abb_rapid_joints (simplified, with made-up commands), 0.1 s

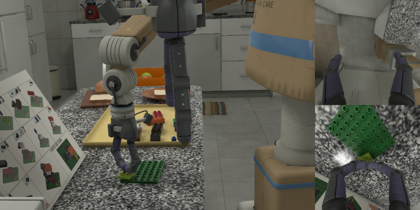R joints 79 -5 -114 55 -65 3 31, 419 -85 25, 0 -1 -100, -53 84 0, 0, tips 0 -8 130, 0 7 130. L joints 142 -11 124 113 49 38 -101, 334 426 323, 0 0 -100, 0 -100 0, 126, tips 0 75 146, 0 -74 147. Torso joints 530. Base. Camera 383 944 473, -5 -96 -26, -100 6 -4
T_ROB_R: MoveAbsJ [79.4,-5.2,-113.7,55.2,-65.2,2.8,31.1], v10, fine, tool0;
T_ROB_R: g_MoveTo 0.0;
T_ROB_R: Set_thumb [0.0,-8.4,130.0];
T_ROB_R: Set_index [0.0,7.0,130.4];
T_ROB_L: MoveAbsJ [142.3,-10.6,123.9,113.4,49.5,37.8,-101.2], v10, fine, tool0;
T_ROB_L: g_MoveTo 126.1;
T_ROB_L: Set_thumb [0.0,74.5,146.0];
T_ROB_L: Set_index [0.0,-74.1,146.5];
Set_torso [529.8];
Set_base [0.0,0.0,0.0];

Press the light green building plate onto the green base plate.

T_ROB_R: MoveAbsJ [79.2,-4.8,-113.2,55.3,-65.3,2.4,32.2], v20, fine, tool0;
T_ROB_R: g_MoveTo 26.8;
T_ROB_R: Set_thumb [0.0,-24.5,130.5];
T_ROB_R: Set_index [0.0,23.6,130.5];
